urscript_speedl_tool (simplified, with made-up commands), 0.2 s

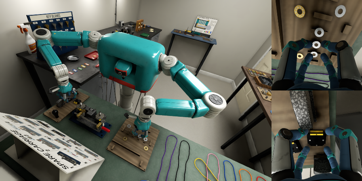R -379 635 609, 0 100 0, -19 0 98, 52, tips 0 -32 123, 33 0 123, 0 33 123, -32 0 123. L 105 602 370, -1 100 0, -53 0 85, 30, tips 0 22 123, 21 0 123, 0 -21 123, -21 0 123. Base. Camera 661, 9 64 76, 99 -14 0

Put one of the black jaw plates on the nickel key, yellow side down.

right: speedl(in_tool([-0.002, -0.004, 0.027, 0.00, 0.00, 0.00]), a=5)
right: rq_move(151)
right: set_thumb([0.000, 0.000, 0.000])
right: set_index([0.000, 0.000, 0.000])
right: set_middle([0.000, 0.000, 0.000])
right: set_ring([0.000, 0.000, 0.000])
left: speedl(in_tool([0.000, 0.000, 0.000, 0.00, 0.00, 0.00]), a=5)
left: rq_move(195)
left: set_thumb([0.000, 0.000, 0.000])
left: set_index([0.000, 0.000, 0.000])
left: set_middle([0.000, 0.000, 0.000])
left: set_ring([0.000, 0.000, 0.000])
set_base([0.000, 0.000, 0.00])
